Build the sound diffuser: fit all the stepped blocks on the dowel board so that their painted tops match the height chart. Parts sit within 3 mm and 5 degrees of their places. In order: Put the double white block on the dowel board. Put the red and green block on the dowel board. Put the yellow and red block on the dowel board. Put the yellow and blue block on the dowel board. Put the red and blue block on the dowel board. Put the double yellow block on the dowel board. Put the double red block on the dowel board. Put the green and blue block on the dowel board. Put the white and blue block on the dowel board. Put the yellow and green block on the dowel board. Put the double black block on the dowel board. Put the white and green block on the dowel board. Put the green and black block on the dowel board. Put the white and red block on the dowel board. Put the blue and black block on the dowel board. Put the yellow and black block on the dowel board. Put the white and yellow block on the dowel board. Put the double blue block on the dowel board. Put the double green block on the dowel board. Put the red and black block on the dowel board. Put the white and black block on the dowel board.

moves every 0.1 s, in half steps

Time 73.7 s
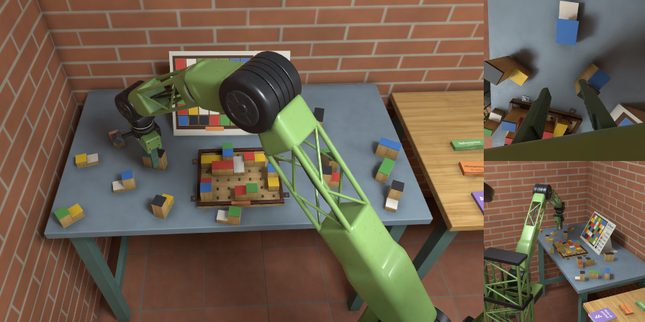C548 R425745467501600500445500583050e506625407

R399512465498548501500
R419520473499540503500
R452526485501524502500
R480530492
R496522499501502502500
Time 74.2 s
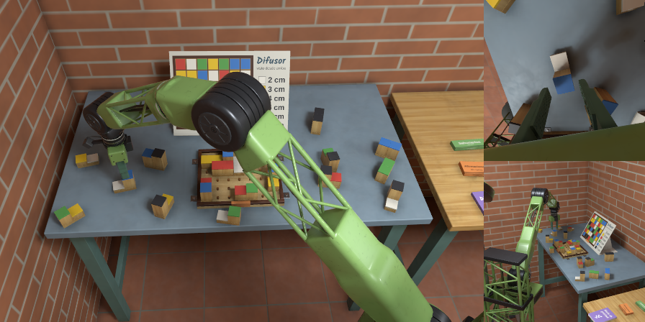C548 R407751461501600500471500596050e494635405

hold
hold
hold
R501522497
R501540496500502500500
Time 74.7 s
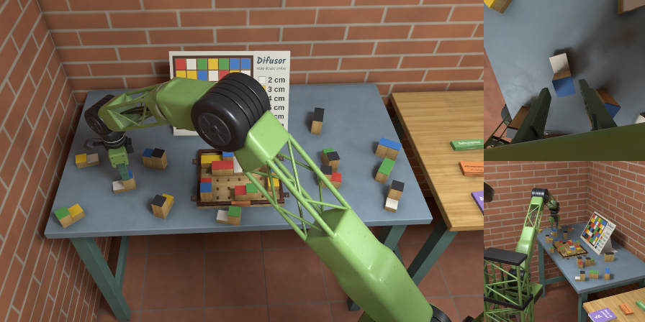C548 R407753461500600500472500596050e494636406

R499546496
R499534498
R500520500
hold
hold
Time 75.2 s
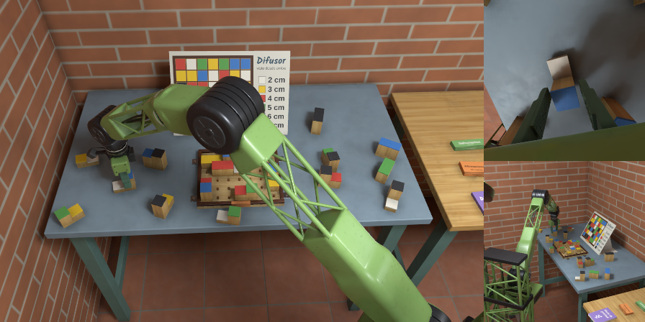C548 R407761460500600500472500596050e492639407

R500500500500500500460
R500502500500500500460
R500500500500500500460
R500500500500500500464
hold
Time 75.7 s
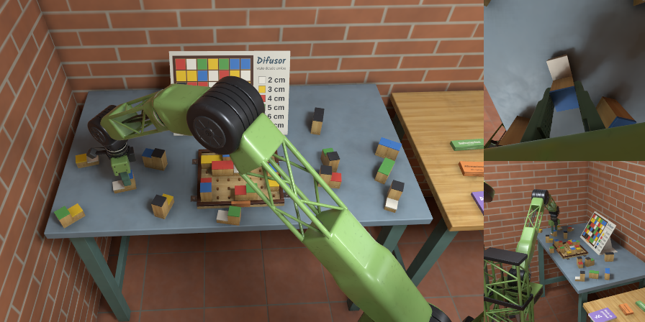C548 R407761460500600500472500596034e491639407

hold
R500472500
R500440500
R502404499
R511392501499494498500
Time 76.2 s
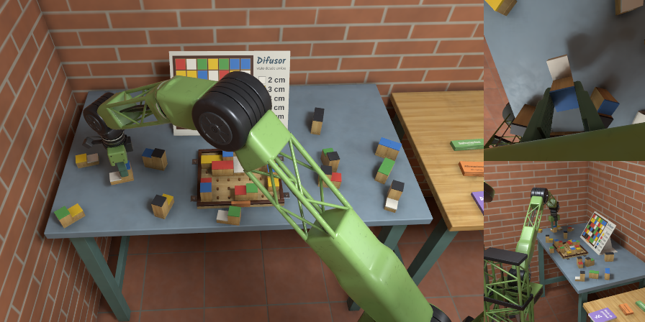C548 R407746460500600500472500596034e495634405

R556414504499472498500
R606454506498450501500
R632482508498440501500
R636494508500438500500
R636500508499436498500
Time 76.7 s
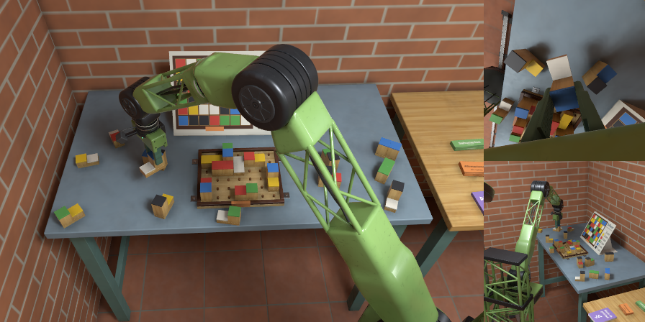C548 R437737462499600500430500572034e515617402

R638500508499436498500
R635500506499436498500
R635502506499436498500
R636502508500436500500
R632504508500438500500
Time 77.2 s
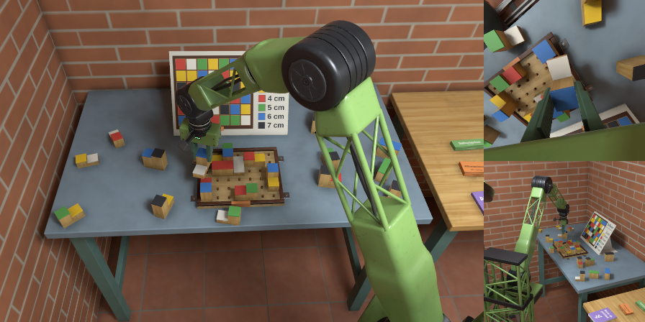C548 R474737463499600500402499520034e537603400

R612514506501448497500
R586528504501460497500
R547538503499476498500
R518538502
R500526500
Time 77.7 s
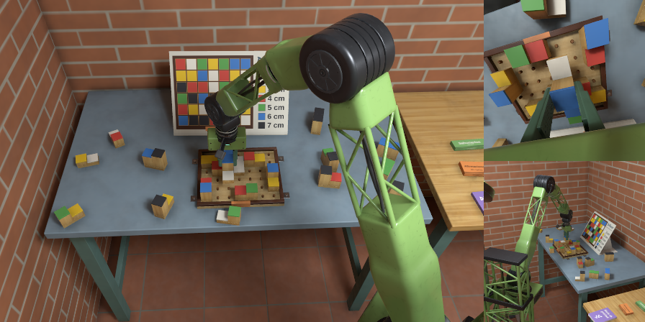C548 R489746464501600499400501495034e544601402

R500508500
hold
hold
R497500499
R497504499
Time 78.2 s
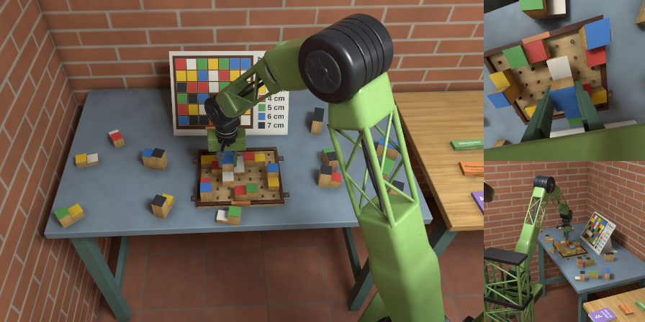C548 R489746463501600499400500495034e544602402

R498510501
R498512501
R500512500
R500510500
R500510500
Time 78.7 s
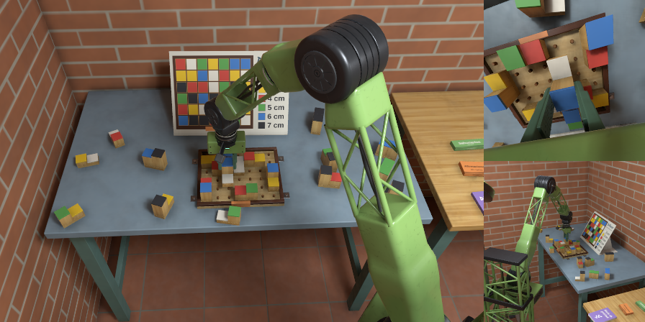C548 R489749464500600499400500495034e542603404

R500512500
R500512500
R500510500
R500510500
R502512499
